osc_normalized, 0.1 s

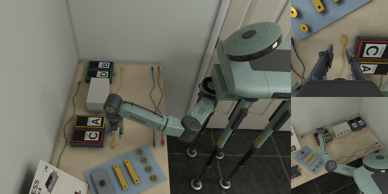R 746 239 940, -1 -1 -100, 100 2 -1, 38. Base. Camera 648 881 1983, -4 -65 -76, -100 0 5

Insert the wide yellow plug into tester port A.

[0.028, 0.011, -0.039, 0.003, -0.005, 0.011, 0.54, 0.000, 0.000, 0.000]
